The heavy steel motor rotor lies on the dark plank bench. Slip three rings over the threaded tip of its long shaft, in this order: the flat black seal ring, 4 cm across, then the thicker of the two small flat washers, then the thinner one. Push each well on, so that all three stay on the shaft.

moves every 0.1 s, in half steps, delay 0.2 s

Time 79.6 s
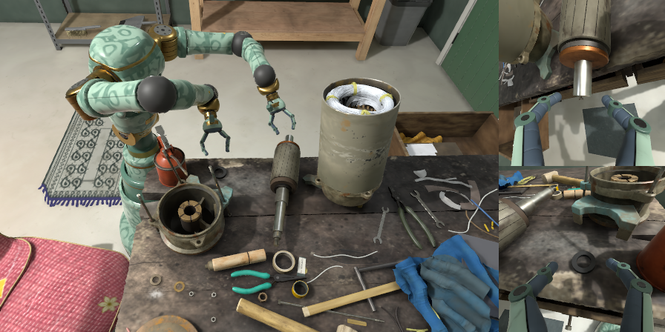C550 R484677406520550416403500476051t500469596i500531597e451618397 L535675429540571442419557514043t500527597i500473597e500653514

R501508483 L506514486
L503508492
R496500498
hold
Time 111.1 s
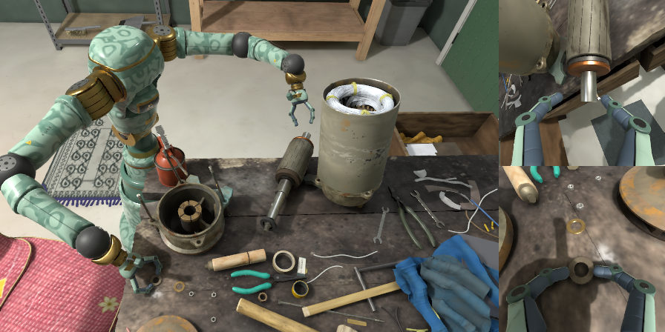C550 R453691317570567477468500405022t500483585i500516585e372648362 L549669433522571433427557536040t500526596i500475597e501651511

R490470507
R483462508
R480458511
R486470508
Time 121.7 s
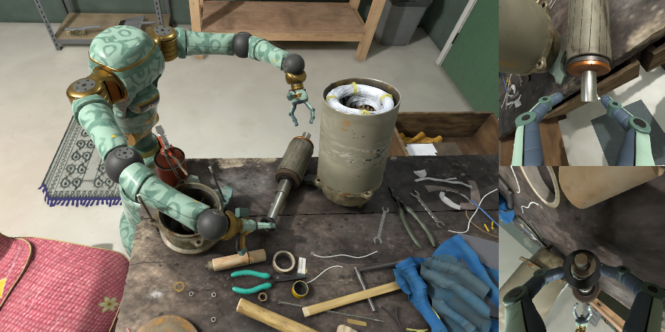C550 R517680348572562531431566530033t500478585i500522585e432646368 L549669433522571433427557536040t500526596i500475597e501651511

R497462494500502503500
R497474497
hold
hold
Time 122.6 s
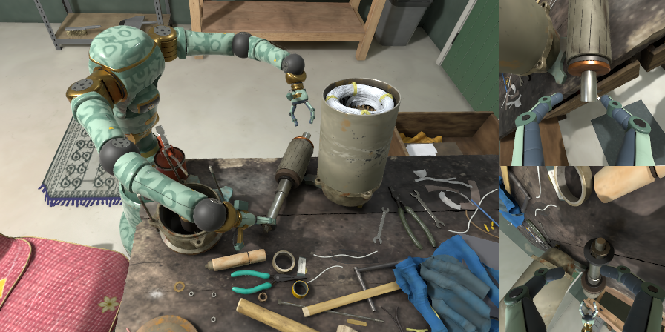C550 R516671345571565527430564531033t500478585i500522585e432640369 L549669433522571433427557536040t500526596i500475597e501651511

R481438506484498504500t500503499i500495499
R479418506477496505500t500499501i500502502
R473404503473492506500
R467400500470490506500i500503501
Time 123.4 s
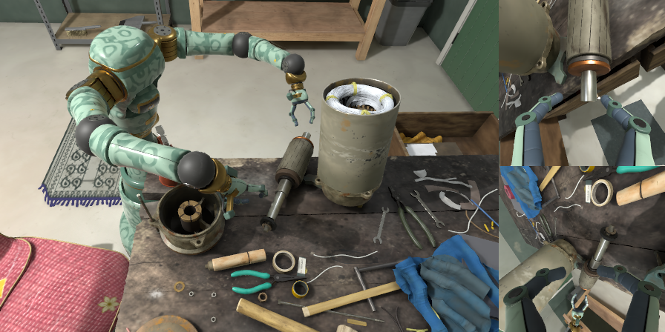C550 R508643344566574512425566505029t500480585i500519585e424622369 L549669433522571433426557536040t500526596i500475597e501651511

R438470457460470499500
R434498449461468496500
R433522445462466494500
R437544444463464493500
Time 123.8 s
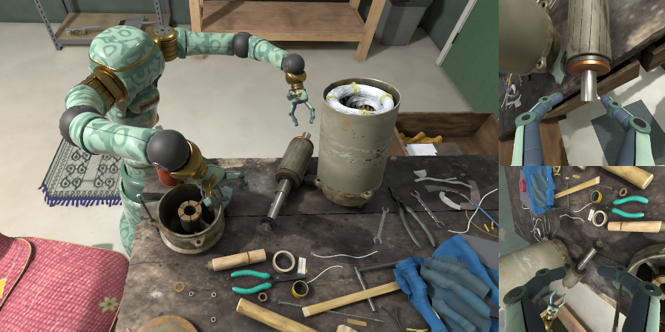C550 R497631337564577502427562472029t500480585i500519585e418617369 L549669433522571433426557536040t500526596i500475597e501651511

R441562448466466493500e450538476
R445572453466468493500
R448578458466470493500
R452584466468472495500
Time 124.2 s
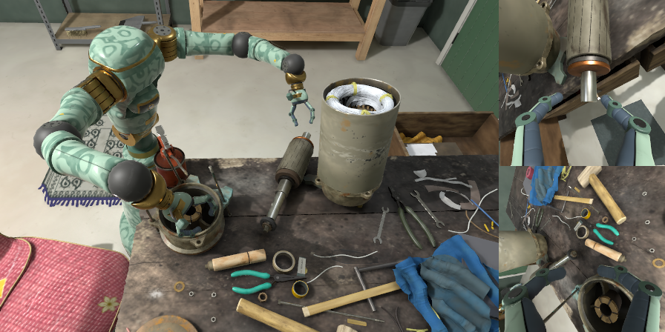C550 R485638326567574499439555443029t500480585i500519585e406623363 L549669433522571433427557536040t500526596i500475597e501651511

R454588471466472496500
R455588479463472496500
R458590487459472497500
R461584496458476498500
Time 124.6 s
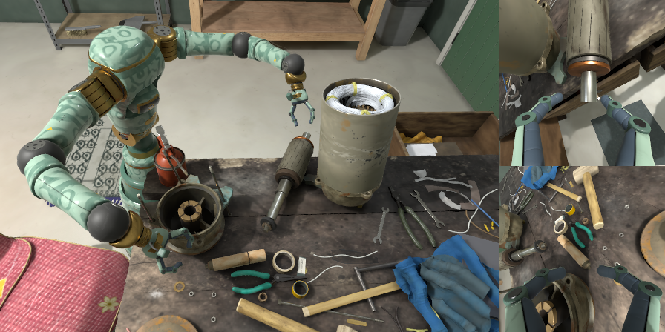C550 R474658316571570496458538417029t500480585i500519585e395634359 L549669433522571433427557536040t500526596i500475597e501651511

R467572503460478501500
R474554508467484503500
R484534509477490502500
R491516508487494501500
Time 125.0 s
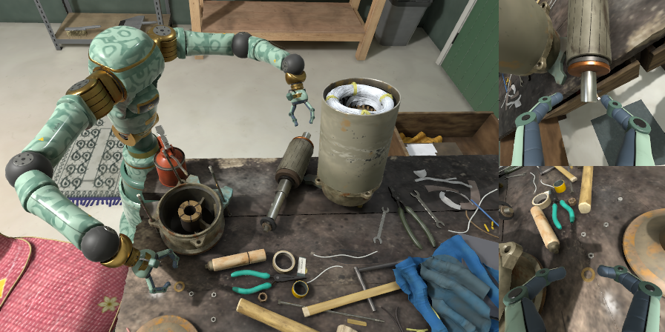C550 R466676314573567489475511404029t500480585i500519585e385642359 L549669433522571433427557536040t500526596i500475597e501651511

R497506506
hold
R500496503500500500500
hold
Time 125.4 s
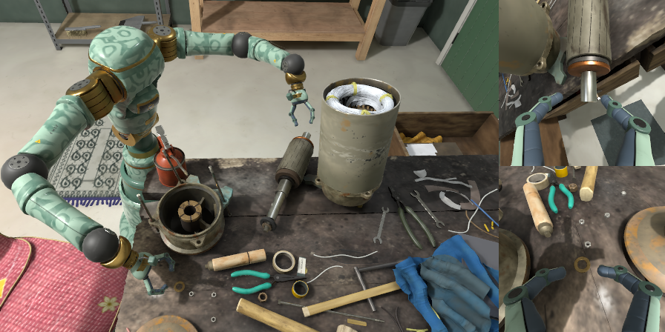C550 R463681314573567485480500402029t500480585i500519585e382644359 L549669433522571433427557536040t500526596i500475597e501651511

hold
hold
R501496501
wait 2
R500498503
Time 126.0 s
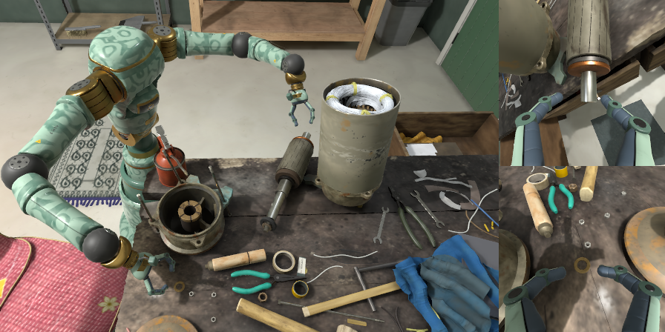C550 R464681314573567485480500402029t500480585i500519585e382644359 L549669433522571433427557536040t500526596i500475597e501651511

hold
Rt500498500i500502500
R501504501
R506514500i500502500
R511524500
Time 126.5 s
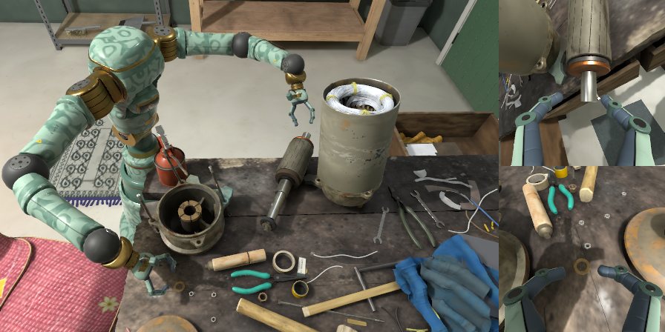C550 R464681314573567485480500402031t500479585i500520585e383644359 L549669433522571433427557536040t500526596i500475597e501651511

R516530499
R514528501
R507522502e523500495
R503516503
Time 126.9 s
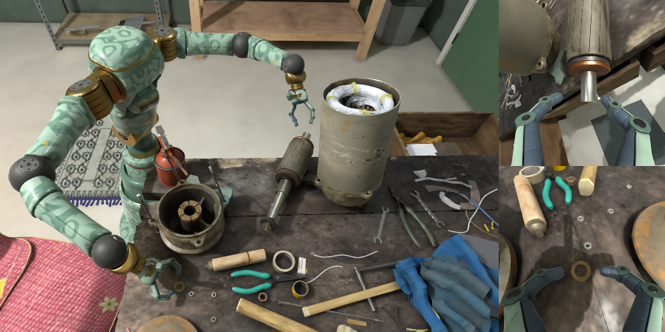C550 R467687313573567485480500402033t500478585i500522585e386645359 L549669433522571433427557536040t500526596i500475597e501651511

R500508503
hold
hold
hold
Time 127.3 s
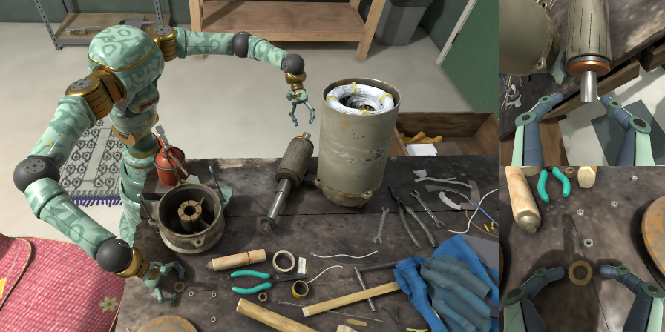C550 R468691313573567485480500402033t500478585i500522585e388645358 L549669433522571433427557536040t500526596i500475597e501651511

R497498503
R497500503
R497502503
R498502504
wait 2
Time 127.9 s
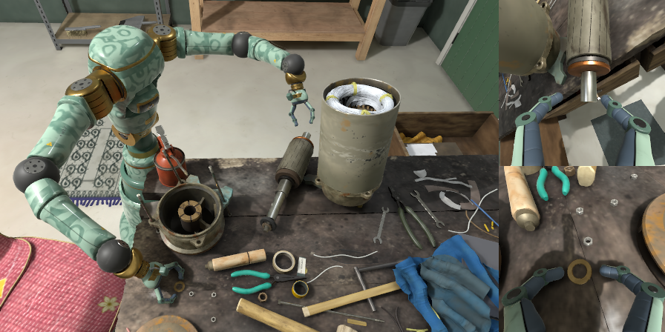C550 R467691313573567485480500402033t500478585i500522585e388645358 L549669433522571433427557536040t500526596i500475597e501651511

hold
Rt500506500i500495500
R498496504
Ri500495500
Ri500495500
R499496501i500495500
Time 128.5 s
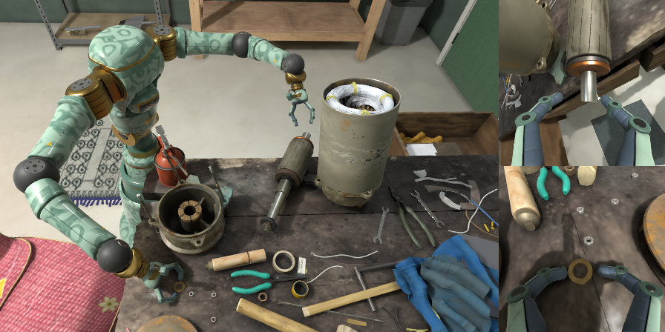C550 R467691313573567485480500402026t500482584i500519585e388645358 L549669433522571433427557536040t500526596i500475597e501651511

Rt500501500i500495500
R500496503t500503500i500495500
Rt500500499i500498499
Rt500503498i500494497
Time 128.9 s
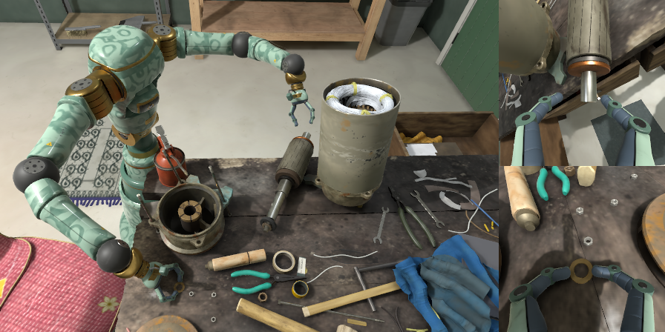C550 R467691313573567485480500402019t500484585i500514585e388645358 L549669433522571433427557536040t500526596i500475597e501651511

Rt500504497i500492495
Ri500493496
Rt500506497i500492496
hold
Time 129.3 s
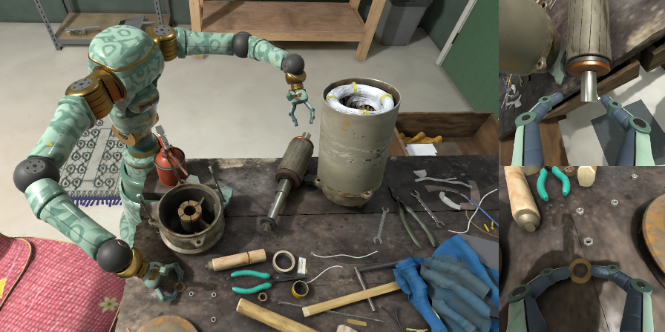C550 R468691313573567485480500402019t500483585i500513585e388645358 L549669433522571433427557536040t500526596i500475597e501651511

hold
R498490504
R497480503
R493474504
R488468505
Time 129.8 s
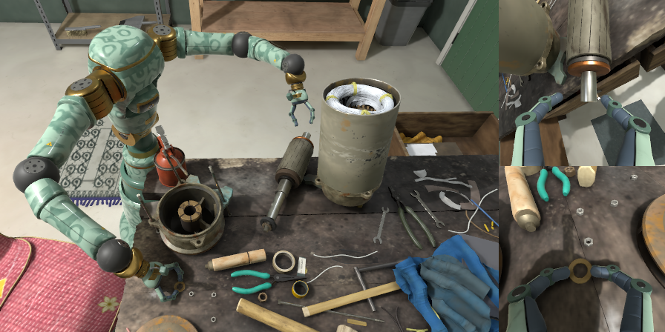C550 R468690313573567485480500402019t500483585i500513585e388645358 L549669433522571433427557536040t500526596i500475597e501651511

R483462508
R480458508
R486470505
hold
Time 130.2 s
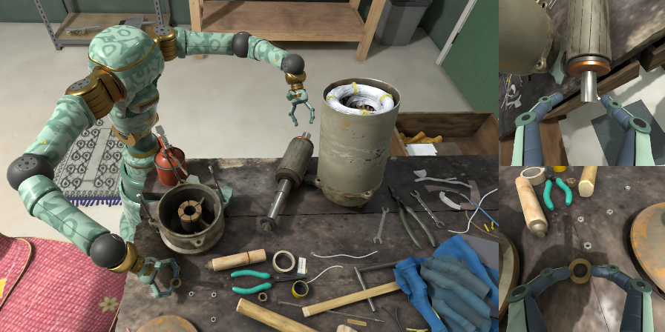C550 R465684314573567485480500402019t500483585i500513585e385644359 L549669433522571433427557536040t500526596i500475597e501651511

hold
hold
R501490504506502500500
R508480506513502499500
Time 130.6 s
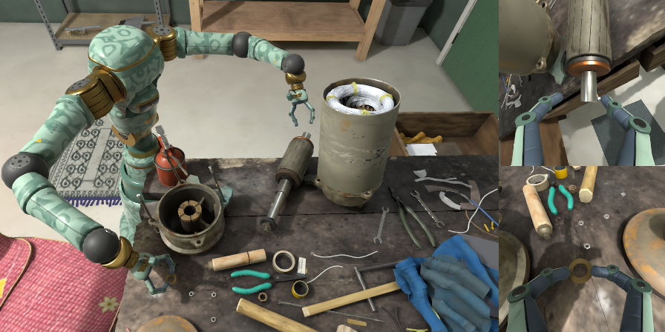C550 R464681314573567485480500402019t500483585i500513585e383644359 L549669433522571433427557536040t500526596i500475597e501651511

R518464508524504497500
R529450511534506496500
R539434516543508499500
R546422523547510500500
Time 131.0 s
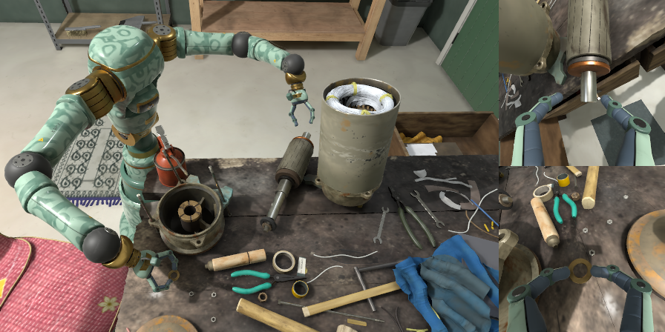C550 R467676315574567492478513403019t500483585i500513585e385642359 L549669433522571433427557536040t500526596i500475597e501651511

R550418530547512503500
R552418536542516504500
R555420542538518508500e570454514
R556426546534520513500
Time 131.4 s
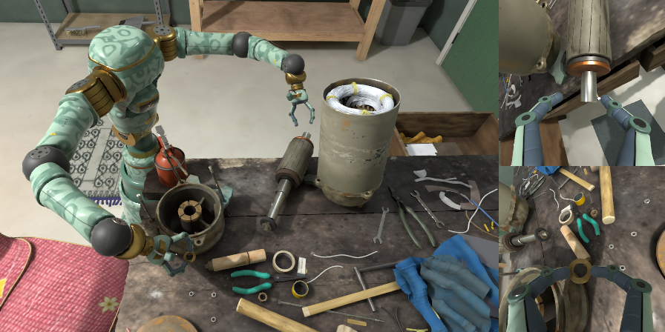C550 R477660320573568509470544415019t500483585i500513585e397637359 L549669433522571433427557536040t500526596i500475597e501651511

R558434550531524515500
R560444553531530515500
R562460555531534515500
R562478555532536517500
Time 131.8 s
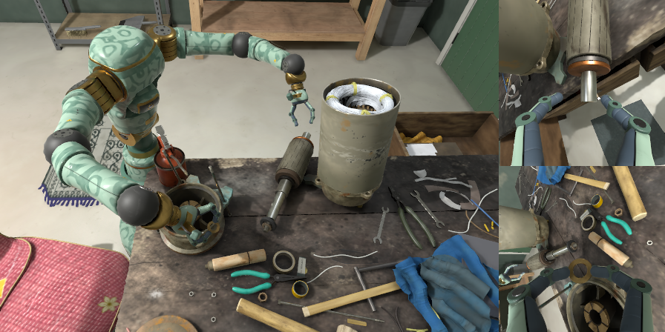C550 R490645329569571515453559435019t500483585i500513585e410627362 L549669433522571433427557536040t500526596i500475597e501651511

R558500550535536514500
R554522543535538511500
R545544534537538507500
R540562526539536504500
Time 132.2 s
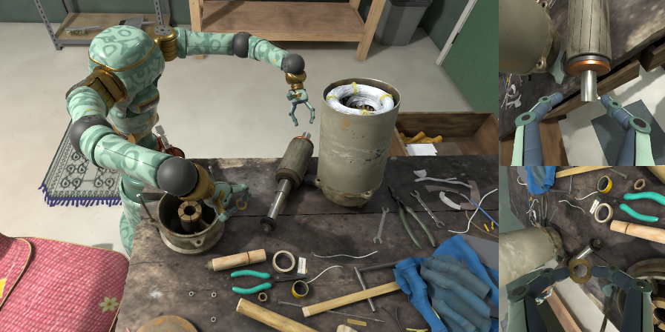C550 R503643339564575515432565466019t500483585i500513585e423623368 L549669433522571433426557536040t500526596i500475597e501651511

R535576517542532502500
R529584511542530502500
R521582505540526499500
R514572503533520497500
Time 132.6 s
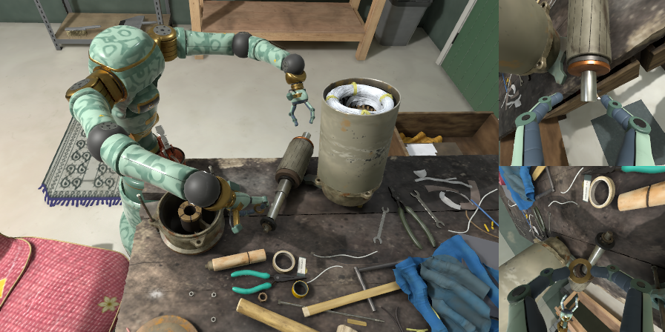C550 R512657344566572521426567504019t500483585i500513585e429629369 L549669433522571433427557536040t500526596i500475597e501651511

R507552502524514497500
R504532502514508498500
R500514503507504499500
hold
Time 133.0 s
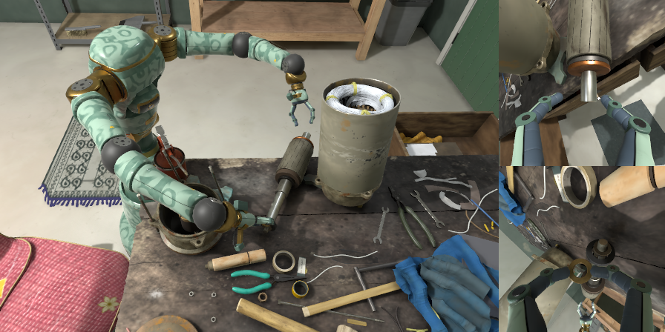C550 R516671344571566526429565529019t500483585i500513585e433639369 L549669433522571433427557536040t500526596i500475597e501651511

hold
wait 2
R493498504
R491498505
hold
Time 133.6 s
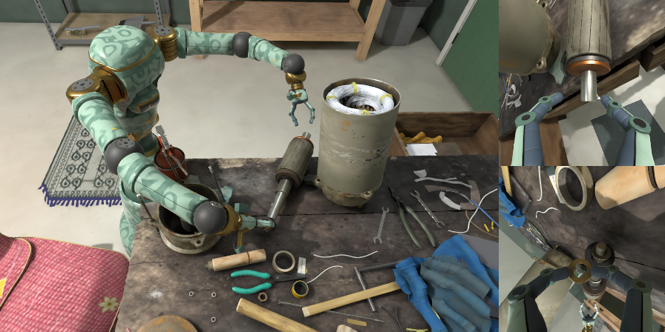C550 R516672344571565527430564531019t500483585i500513585e434641370 L549669433522571433427557536040t500526596i500475597e501651511

hold
hold
R497508506
R497518506
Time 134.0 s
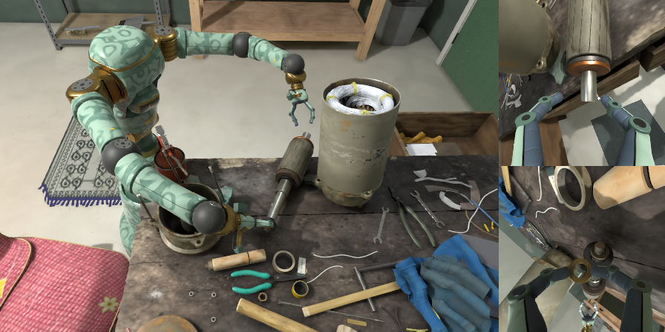C550 R516672344571565527430564531019t500483585i500513585e433640369 L549669433522571433427557536040t500526596i500475597e501651511

R496530504
R497534503
R498532504
R498522507501498499500
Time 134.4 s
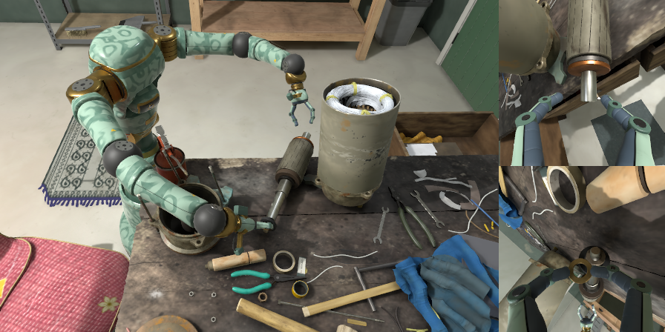C550 R516676344571565527430564531019t500483585i500513585e433642369 L549669433522571433426557536040t500526596i500475597e501651511

R496514507
R494510505
hold
hold
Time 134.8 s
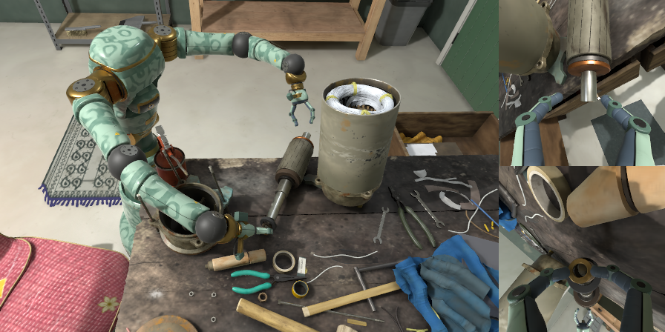C550 R516681344571564528430564530019t500483585i500513585e434646370 L549669433522571433426557536040t500526596i500475597e501651511

hold
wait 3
R497498506501498499500
R498498507
R498500507
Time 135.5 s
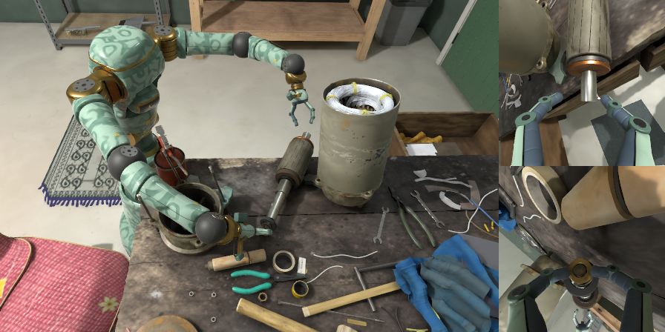C550 R516682344571564528430564530019t500483585i500513585e434646370 L549669433522571433426557536040t500526596i500475597e501651511

R498500507500500497500
Ri500493497
hold
hold
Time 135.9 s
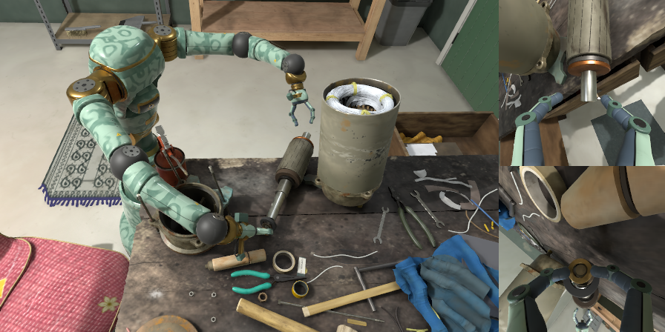C550 R517682345572563529430565530019t500483585i500513585e435647370 L549669433522571433426557536040t500526596i500475597e501651511

hold
hold
hold
hold
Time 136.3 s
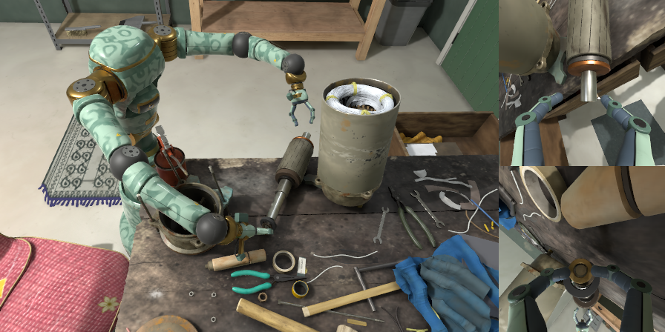C550 R517682345572563529431565530019t500484585i500513585e435647370 L549669433522571433426557536040t500526596i500475597e501651511

hold
R494498505500498500500
R496498507
R498498507501500499500
R498498507501500499500
R496498507501498499500
R496498507
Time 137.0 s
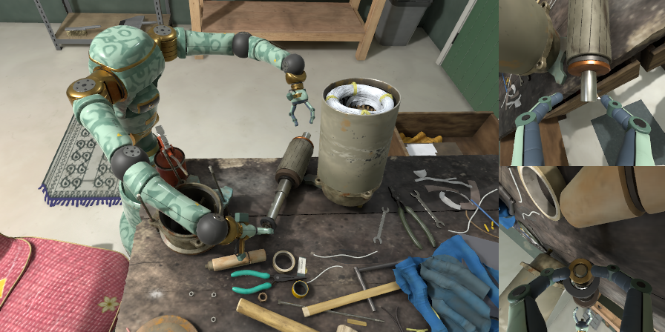C550 R517683345572563530430565530019t500484585i500513585e435648370 L549669433522571433427557536040t500526596i500475597e501651511

R496498507
hold
hold
R496496507501500499500
